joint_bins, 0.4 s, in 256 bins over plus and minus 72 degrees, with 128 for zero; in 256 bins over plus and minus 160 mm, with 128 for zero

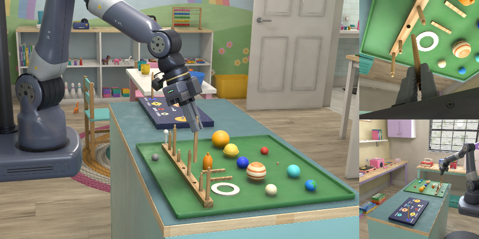R joints 41 25 91 -1 39 2, 445 -339 172, 32 -29 -90, 68 74 0, 9. Torso joints 447. Base. Camera 104 -1400 523, 26 92 -29, 97 -26 3

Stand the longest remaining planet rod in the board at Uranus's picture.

110 114 130 118 141 151 0 128 128 128 128
